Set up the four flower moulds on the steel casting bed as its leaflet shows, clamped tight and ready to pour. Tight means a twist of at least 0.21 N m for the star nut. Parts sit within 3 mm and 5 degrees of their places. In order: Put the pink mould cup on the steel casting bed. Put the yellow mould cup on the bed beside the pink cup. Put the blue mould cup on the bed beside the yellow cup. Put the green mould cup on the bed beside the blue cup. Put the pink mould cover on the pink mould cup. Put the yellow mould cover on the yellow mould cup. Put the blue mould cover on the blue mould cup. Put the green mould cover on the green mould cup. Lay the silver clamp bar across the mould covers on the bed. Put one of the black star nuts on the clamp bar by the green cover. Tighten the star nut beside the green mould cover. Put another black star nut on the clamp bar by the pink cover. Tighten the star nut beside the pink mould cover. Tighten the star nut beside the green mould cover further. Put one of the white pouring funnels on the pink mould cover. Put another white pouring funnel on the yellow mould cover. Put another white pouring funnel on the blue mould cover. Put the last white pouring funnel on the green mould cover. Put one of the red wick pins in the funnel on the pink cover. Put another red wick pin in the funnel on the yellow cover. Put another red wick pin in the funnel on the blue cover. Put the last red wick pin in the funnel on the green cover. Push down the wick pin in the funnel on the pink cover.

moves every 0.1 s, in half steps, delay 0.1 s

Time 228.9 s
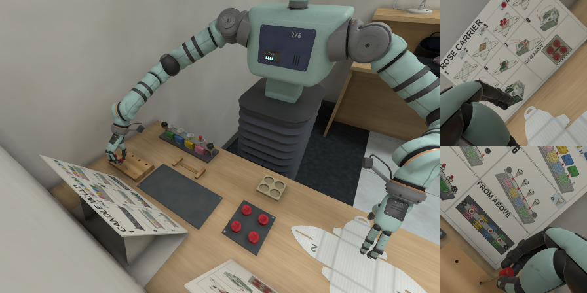C543 R393648392500600501442500419007t513530604i520549605m505549604e443581471 L586624302500600500556500583080t513510603i518411604m503411605e657586365

R502472501t500504499i499497499m500498500
R508450506499498502500t501506498i499496499m500498499
R518436512499494502500
R543444526498488499500t501506498i499495499m500497499
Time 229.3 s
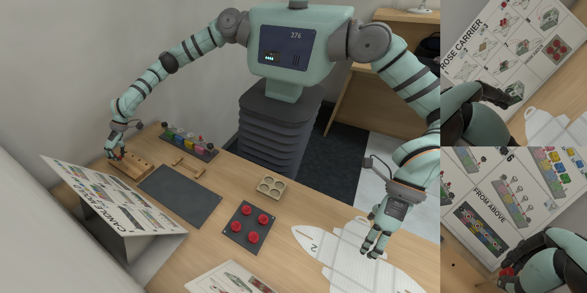C543 R394640392499600500442500418006t513530604i520549605m505549605e440577476 L585624302500600500556500583080t513510603i518411604m503411605e657586365

R566458542498484499500t501507498e489464573
R582472550498480499500t501508498i499494498m500496499
R589484553498476499500t501509497
R589488553499476497500m500496498
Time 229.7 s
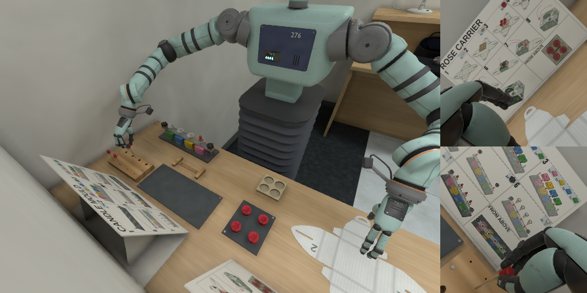C543 R409632401498600499453498412006t513530604i520548605m505549605e440570493 L586624302500600500556500583080t513510603i518411604m503411605e657586365

R589488553499476497500
R591486554499476497500
R591486554499476497500
R589488553498476499500
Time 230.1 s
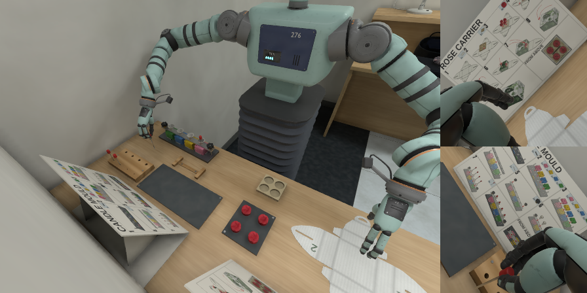C543 R428630412499600498470497405005t513530604i520548605m505548604e442561506 L585624302500600500556500583080t513510603i518411604m503411605e657586365

R591488554498476499500
R591486554498476499500
R589488553499476497500
R581488548499478497500
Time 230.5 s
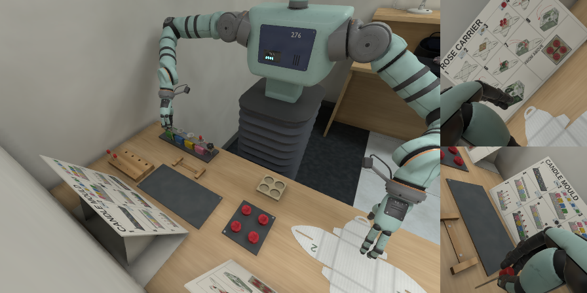C543 R447627424498600496487496401005t513530604i520548605m505548604e445552515 L586624302500600500556500583080t513510603i518411604m503411605e657586365

R571490541499482497500
R549498528501488498500
R525504517500492500500
R510504510t501508498
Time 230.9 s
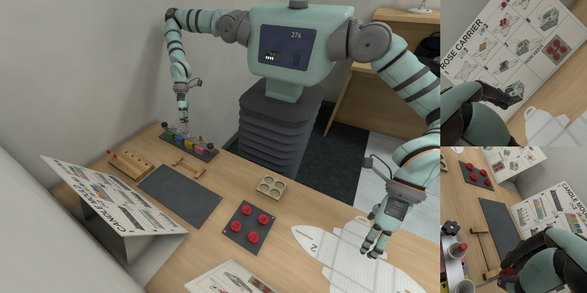C543 R460627431499600496498496400005t513530604i520548605m505548604e447548519 L586624302500600500556500583080t513510603i518411604m503411605e657586365

Rt501506498i499496498m500497499
R502498501
Ri499496499
R502500501
